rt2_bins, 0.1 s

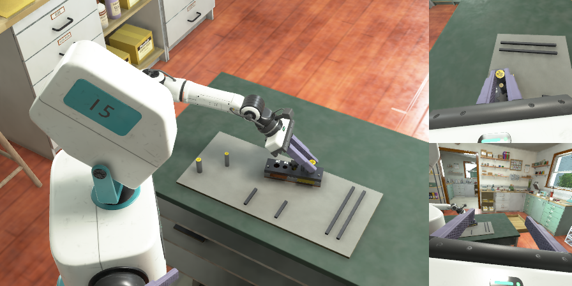R 191 -297 466, 84 54 -7, 53 -84 -8, 128. L 613 322 76, 62 -32 -72, -46 -89 0, 21. Base. Camera 161 -837 1363, 10 71 -70, 98 -19 -5

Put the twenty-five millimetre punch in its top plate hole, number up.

0 128 128 128 128 128 128 0 128 128 130 128 127 128 183 128 128 128
